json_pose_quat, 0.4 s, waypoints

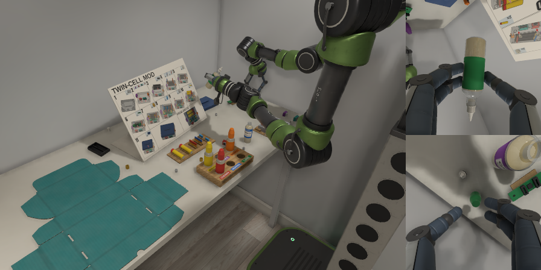R 623 -324 887, 1 0 -100, 65 76 1, 34, tips 0 -26 145, 12 25 146, -12 24 147. L 634 -8 1039, 83 -53 -17, 54 72 44, 25, tips 0 22 145, 12 -21 146, -12 -20 146. Base. Camera -121 891 1545, 55 -61 -57, -73 -69 3
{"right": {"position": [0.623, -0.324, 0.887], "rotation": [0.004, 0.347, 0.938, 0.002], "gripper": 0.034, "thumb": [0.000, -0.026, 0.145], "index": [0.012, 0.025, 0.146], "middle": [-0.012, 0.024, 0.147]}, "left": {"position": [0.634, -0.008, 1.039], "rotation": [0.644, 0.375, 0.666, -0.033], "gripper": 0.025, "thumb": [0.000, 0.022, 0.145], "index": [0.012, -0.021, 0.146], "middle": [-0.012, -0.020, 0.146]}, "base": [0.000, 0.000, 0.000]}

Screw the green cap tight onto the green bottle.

{"right": {"position": [0.624, -0.321, 0.841], "rotation": [0.000, 0.342, 0.940, -0.001], "thumb": [0.000, -0.026, 0.146], "index": [0.012, 0.025, 0.147], "middle": [-0.012, 0.025, 0.147]}, "left": {"position": [0.634, -0.008, 1.040], "gripper": 0.010, "thumb": [0.000, 0.008, 0.141], "index": [0.012, -0.008, 0.142], "middle": [-0.012, -0.007, 0.141]}}
